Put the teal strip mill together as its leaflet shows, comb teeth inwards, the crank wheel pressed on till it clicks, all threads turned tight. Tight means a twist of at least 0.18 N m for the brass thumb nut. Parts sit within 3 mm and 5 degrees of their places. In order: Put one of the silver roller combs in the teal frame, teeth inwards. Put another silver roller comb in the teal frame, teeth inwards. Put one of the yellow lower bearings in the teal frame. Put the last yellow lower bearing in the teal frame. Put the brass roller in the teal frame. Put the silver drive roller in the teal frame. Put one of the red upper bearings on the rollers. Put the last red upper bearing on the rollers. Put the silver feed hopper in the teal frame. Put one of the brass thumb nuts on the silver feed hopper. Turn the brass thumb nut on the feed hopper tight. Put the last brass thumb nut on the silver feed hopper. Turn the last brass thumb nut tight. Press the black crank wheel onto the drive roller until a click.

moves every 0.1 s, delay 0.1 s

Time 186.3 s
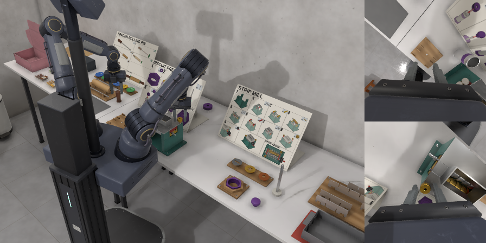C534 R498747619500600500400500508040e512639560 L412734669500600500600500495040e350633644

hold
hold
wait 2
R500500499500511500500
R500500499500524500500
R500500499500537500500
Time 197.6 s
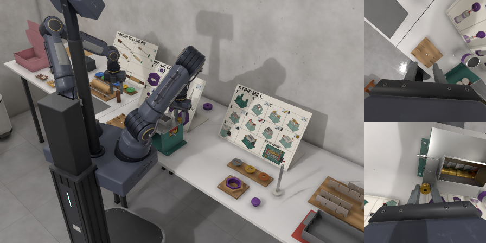C534 R498747619500600500417500555027e508636562 L412734669500600500600500495040e350633644

R500499499500551500500
R500499499500551500500
R500499499500551500500
R500499499500551500500
R500499499500551500500
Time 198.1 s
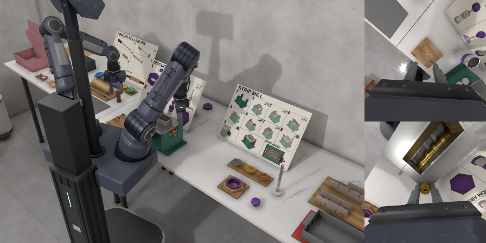C534 R498747619500600500499500600027e503633564 L412734669500600500600500495040e350633644

R500499499500551500500
R500499499500552500500
R500499499500551500500e494497503
R500499499500551500500
R500499499500551500500
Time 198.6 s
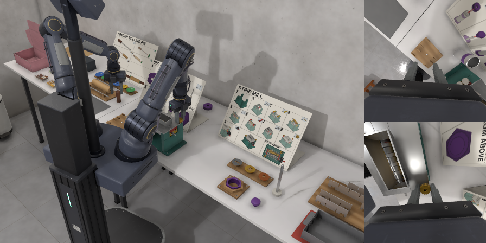C534 R498747619500600500582500557027e499631566 L412734669500600500600499495040e350633644

R500499499500551500500
R500499499500550500500
R500499499500550500500
R500499499500552500500
R500499499500551500500
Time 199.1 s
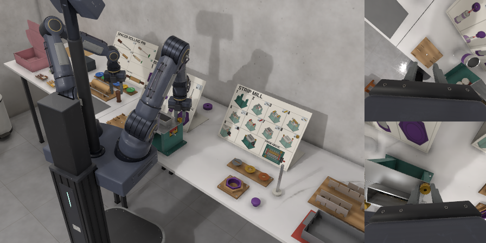C534 R498747619500600500593500464027e493629569 L412734669500600500600500495040e350633644

R500499499500551500500
R500499499500551500500
R500499499500550500500
R500499499500551500500
R500499499500551500500
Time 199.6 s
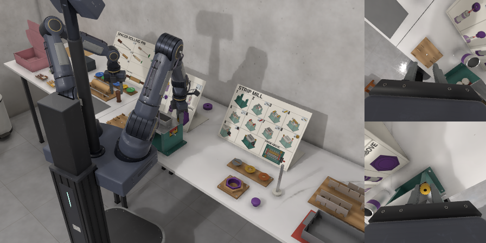C534 R498747619500600500522500403027e487627572 L412734669500600500600500495040e350633644

R500499499500550500500
R500499499500551500500
R500499499500551500500
R500499499500552500500
R500499499500552500500
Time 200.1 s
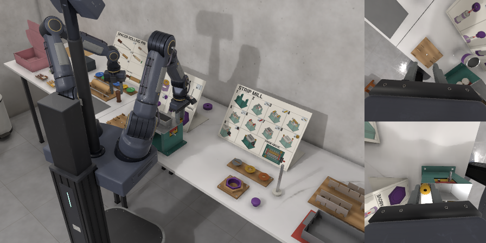C534 R498747619500600501432500426027e479626576 L412734669500600500600500495040e350633644

R500499499499549500500
R500499499499538500500e489501508
R500499499500528500500
R500499499500523500500
R500499499500522500500
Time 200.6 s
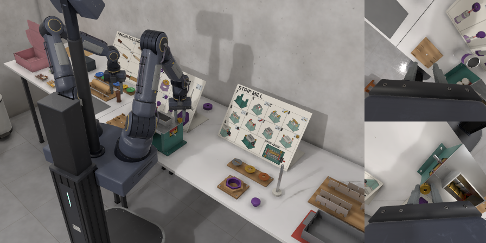C534 R498747619500600500400500497027e472626581 L412734669500600500600500495040e350633644

R500499499500522500500
R500499499500521500500e484502509
R500499499500513499500
hold
hold
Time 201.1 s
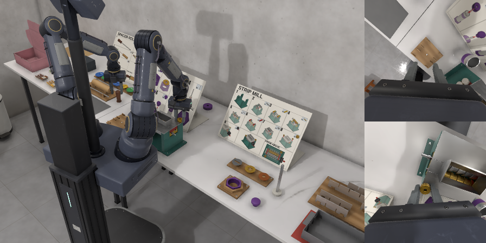C534 R498747619500600500405500532027e466626584 L412734669500600500600499495040e350633644

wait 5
R500498499500500500513
hold
hold
R500499499
hold
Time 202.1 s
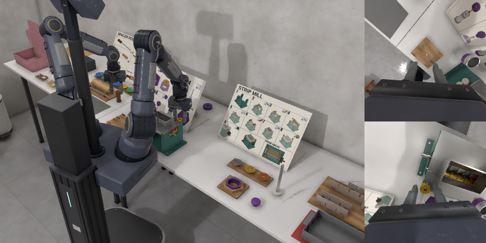C534 R498747619500600500406500533040e466626584 L412734669501600500600499495040e350633644

hold
R500499499500494500500
R500499499500484500500
R500500499500473500500
R500500499500462500500
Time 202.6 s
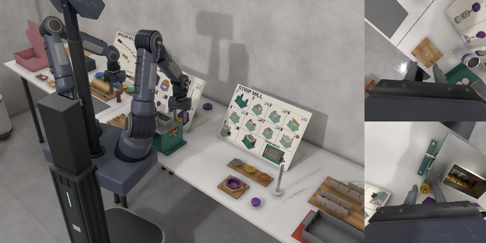C534 R498747619500600500401500516040e467626583 L412734669501600500600499495040e350633644

R500499498500455500500
R499499499500453500500
R499499499500453500500
R500499499500454501500
R500500499500453501500
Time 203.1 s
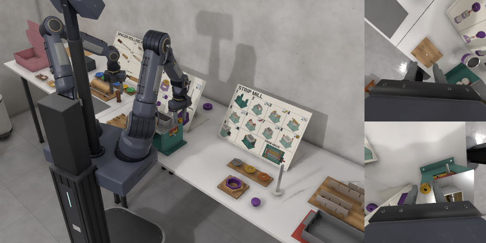C534 R498747619500600500423500436040e475625578 L412734669501600500600499495040e350633644

R500500499501453500500
R500499499500453500500
R500499499500453500500
R500499499500464500500
R499500498500482500500
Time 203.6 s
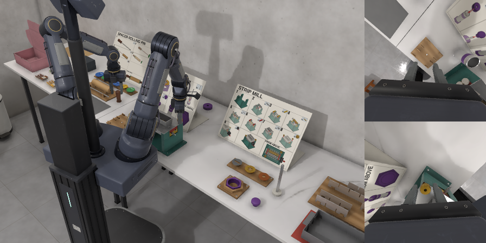C534 R498747619500600500501500400040e484626574 L412734669501600500600499495040e350633644

R499500499
hold
R500499499500501500460
hold
hold
hold
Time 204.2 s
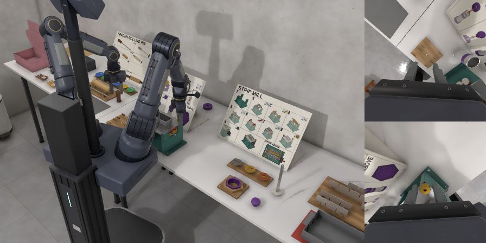C534 R498747619500600500510500400034e485626573 L412734669501600500600499495040e350633644

hold
hold
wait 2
R500499499500509500500
R500499499500518500500
R500500499500523500500
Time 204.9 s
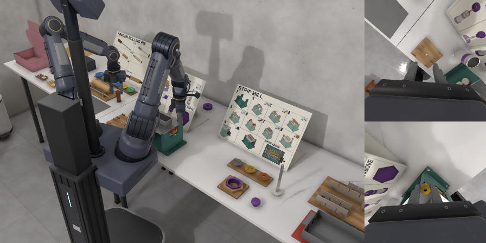C534 R498747619500600500501500400026e484626573 L412734669501600500600499495040e350633644

R500500499500522500500
R500500499500516500500
R500499499500498500500
hold
hold
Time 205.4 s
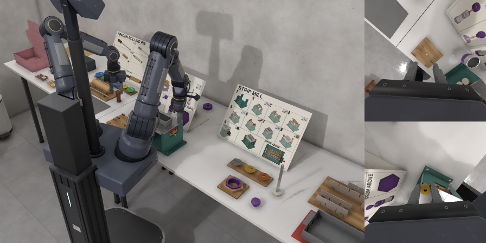C534 R498747619500600500482500402027e482626574 L412734669501600500600499495040e350633644

hold
hold
R500500499500499500514
hold
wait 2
R499499499
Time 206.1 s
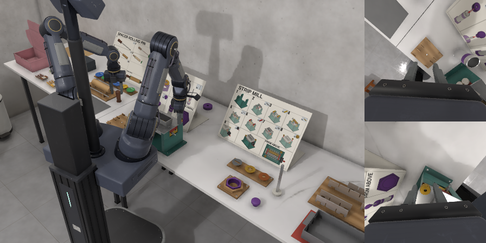C534 R498747619500600500483500402040e483626574 L412734669501600500600499495040e350633644

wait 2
R500497499
R500493499
R500487499
R502481497500498500514
R507478491500493500500
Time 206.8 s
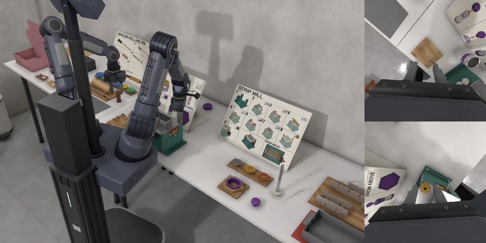C534 R498744619500600500483500401040e482625572 L412734669501600500600499495040e350633644

R513478485500486500531
R522480478500478500500
R528484472500471500534
R532488467500467500500
R534490464500464499500
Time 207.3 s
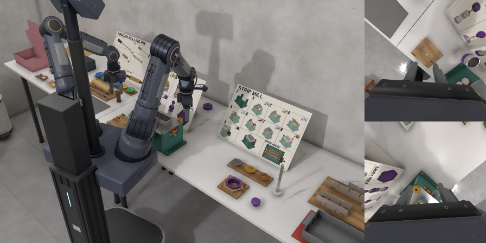C534 R508733610500600500516500401073e485623555 L412734669501600500600499495040e350633644

R534490464500463499500
R534490464499464500500
R533491465499465500500
R530492468500468499500
R523493475500474499500
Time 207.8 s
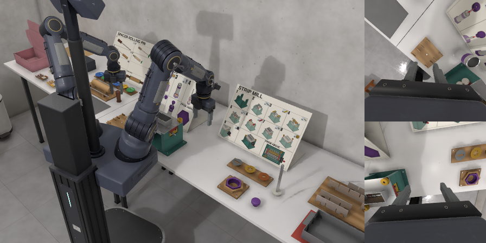C534 R526728590500600500575501433078e486623542 L412734669501600500600499495040e350633644

R517494481500481500500
R509497489499489500500
R504498495499495499500
hold
hold
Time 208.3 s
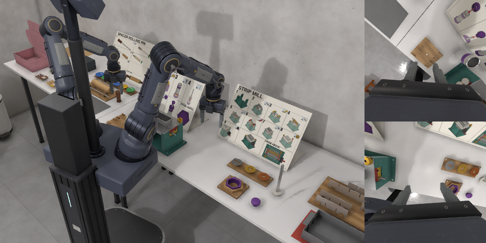C534 R534726582500600500591500459078e485623539 L412734669500600500600500495040e350633644

hold
hold
hold
R499499500
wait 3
R499500499 B500504501
B499515505
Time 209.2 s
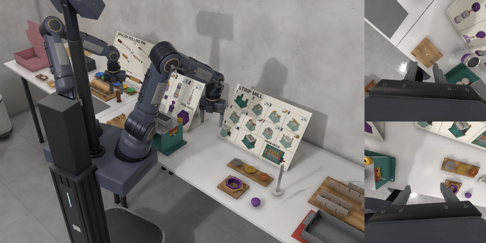C534 R535726582500600500591500460078e485623539 L412734669500600500600500495040e350633644

B497529511
B496542516
B496551518
B495556520
B495554520
